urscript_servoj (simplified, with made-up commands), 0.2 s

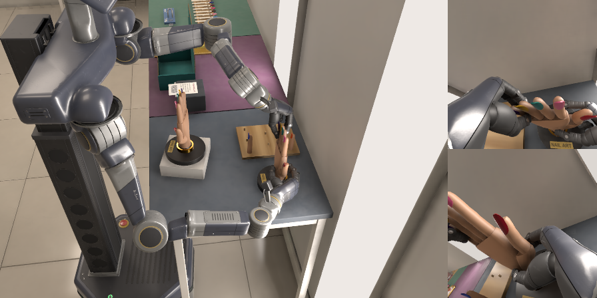R joints 45 36 -62 60 121 -53 -12, 571 -82 79, -12 98 -13, 99 12 1, 28, tips 15 26 124, 24 69 126, 6 70 125, -10 43 56, -22 41 51. L joints 3 92 -88 76 54 -92 102, 567 -35 190, 6 -12 -99, -89 -46 0, 4, tips 16 -36 124, 23 -54 125, 5 -55 124, -10 -43 56, -22 -42 51. Torso joints 550. Base. Camera 370 -1003 1046, 2 73 -69, 100 -2 0
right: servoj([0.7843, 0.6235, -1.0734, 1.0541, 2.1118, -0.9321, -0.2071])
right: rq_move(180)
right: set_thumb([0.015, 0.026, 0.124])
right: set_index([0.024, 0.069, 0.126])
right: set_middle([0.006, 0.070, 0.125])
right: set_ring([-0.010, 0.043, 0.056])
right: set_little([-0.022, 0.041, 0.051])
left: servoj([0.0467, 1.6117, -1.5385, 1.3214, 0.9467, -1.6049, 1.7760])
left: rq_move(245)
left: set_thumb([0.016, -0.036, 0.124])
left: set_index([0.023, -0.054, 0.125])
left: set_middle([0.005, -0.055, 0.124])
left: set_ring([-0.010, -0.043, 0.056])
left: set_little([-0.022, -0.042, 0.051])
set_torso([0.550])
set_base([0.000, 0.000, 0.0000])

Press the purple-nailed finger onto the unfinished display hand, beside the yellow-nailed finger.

right: servoj([0.7806, 0.6268, -1.0729, 1.0525, 2.1147, -0.9378, -0.2060])
right: rq_move(220)
right: set_thumb([0.017, 0.038, 0.122])
right: set_index([0.022, 0.058, 0.123])
right: set_middle([0.006, 0.062, 0.123])
right: set_ring([-0.011, 0.042, 0.056])
right: set_little([-0.021, 0.041, 0.052])
left: servoj([0.0377, 1.5867, -1.5581, 1.3096, 0.9439, -1.5902, 1.7792])
left: rq_move(255)
left: set_thumb([0.017, -0.058, 0.115])
left: set_index([0.021, -0.043, 0.120])
left: set_middle([0.005, -0.044, 0.119])
left: set_ring([-0.011, -0.044, 0.055])
set_torso([0.549])
set_base([0.000, 0.000, -0.0002])
